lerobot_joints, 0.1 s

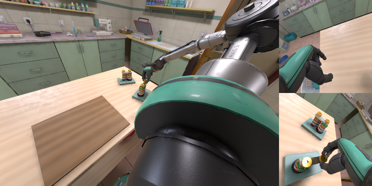R joints 32 130 -65 106 102 -17 28, 319 -650 925, -1 0 -100, 82 -58 0, 20, tips 15 30 124, 24 66 125, 7 64 125, -10 43 56, -22 42 51. L joints 83 76 -67 106 81 -60 36, 550 303 1000, 0 -26 -97, -100 0 0, 31, tips 15 -15 124, 15 -79 125, 6 -44 74, -10 -40 66, -21 -39 60. Torso joints 234. Base. Head -61 36. Camera 103 -76 1295, 31 -71 -63, -87 -49 12
{"right_j1.pos": 32.1, "right_j2.pos": 129.6, "right_j3.pos": -65.3, "right_j4.pos": 106.2, "right_j5.pos": 102.0, "right_j6.pos": -17.1, "right_j7.pos": 27.6, "right_grip.pos": 21, "right_thumb_x.pos": 15.2, "right_thumb_y.pos": 30.2, "right_thumb_z.pos": 124.0, "right_index_x.pos": 23.7, "right_index_y.pos": 65.6, "right_index_z.pos": 125.3, "right_middle_x.pos": 6.6, "right_middle_y.pos": 64.2, "right_middle_z.pos": 124.6, "right_ring_x.pos": -9.7, "right_ring_y.pos": 43.1, "right_ring_z.pos": 55.7, "right_little_x.pos": -22.1, "right_little_y.pos": 41.9, "right_little_z.pos": 50.8, "left_j1.pos": 82.8, "left_j2.pos": 75.9, "left_j3.pos": -67.5, "left_j4.pos": 105.7, "left_j5.pos": 81.1, "left_j6.pos": -59.8, "left_j7.pos": 35.5, "left_grip.pos": 32, "left_thumb_x.pos": 14.7, "left_thumb_y.pos": -15.2, "left_thumb_z.pos": 124.1, "left_index_x.pos": 15.3, "left_index_y.pos": -78.5, "left_index_z.pos": 125.0, "left_middle_x.pos": 6.3, "left_middle_y.pos": -43.5, "left_middle_z.pos": 74.3, "left_ring_x.pos": -9.6, "left_ring_y.pos": -40.4, "left_ring_z.pos": 65.5, "left_little_x.pos": -21.2, "left_little_y.pos": -39.3, "left_little_z.pos": 59.5, "t1.pos": 233.6, "forward.pos": 0.0, "left.pos": 0.0, "turn_left.pos": 0.0, "pan.pos": -60.9, "tilt.pos": 35.7}

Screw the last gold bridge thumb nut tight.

{"right_j1.pos": 33.1, "right_j2.pos": 129.3, "right_j3.pos": -65.7, "right_j4.pos": 106.0, "right_j5.pos": 102.4, "right_j6.pos": -17.5, "right_j7.pos": 26.2, "right_grip.pos": 21, "right_thumb_x.pos": 15.2, "right_thumb_y.pos": 29.2, "right_thumb_z.pos": 124.0, "right_index_x.pos": 23.7, "right_index_y.pos": 66.6, "right_index_z.pos": 125.3, "right_middle_x.pos": 6.6, "right_middle_y.pos": 65.2, "right_middle_z.pos": 124.5, "right_ring_x.pos": -9.7, "right_ring_y.pos": 41.9, "right_ring_z.pos": 55.7, "right_little_x.pos": -21.5, "right_little_y.pos": 41.3, "right_little_z.pos": 50.9, "left_j1.pos": 82.9, "left_j2.pos": 76.0, "left_j3.pos": -67.4, "left_j4.pos": 105.9, "left_j5.pos": 81.0, "left_j6.pos": -59.8, "left_j7.pos": 35.7, "left_grip.pos": 33, "left_thumb_x.pos": 14.7, "left_thumb_y.pos": -15.2, "left_thumb_z.pos": 124.0, "left_index_x.pos": 15.3, "left_index_y.pos": -78.6, "left_index_z.pos": 125.0, "left_middle_x.pos": 6.3, "left_middle_y.pos": -43.5, "left_middle_z.pos": 74.4, "left_ring_x.pos": -9.6, "left_ring_y.pos": -40.5, "left_ring_z.pos": 65.6, "left_little_x.pos": -21.2, "left_little_y.pos": -39.5, "left_little_z.pos": 59.3, "t1.pos": 233.6, "forward.pos": 0.0, "left.pos": -0.2, "turn_left.pos": 0.0, "pan.pos": -60.8, "tilt.pos": 35.7}
